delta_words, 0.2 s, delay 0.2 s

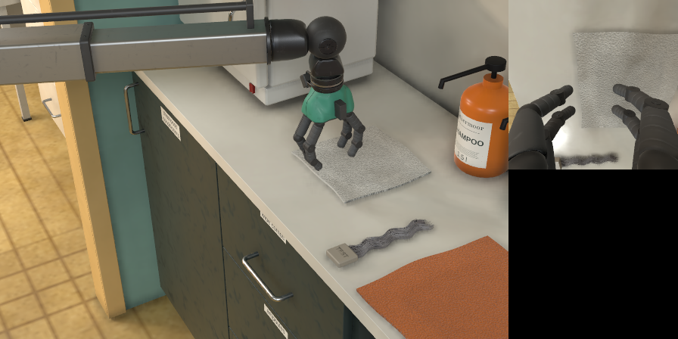R 112 904 1355, 5 100 3, 88 -6 47, 58, tips 18 -37 147, 18 37 147, -18 37 147, -18 -37 147. Camera 1855, -2 57 82, 100 4 0

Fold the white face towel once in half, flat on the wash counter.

R down 17 open 1t500500500i500500500m500500500r500500500
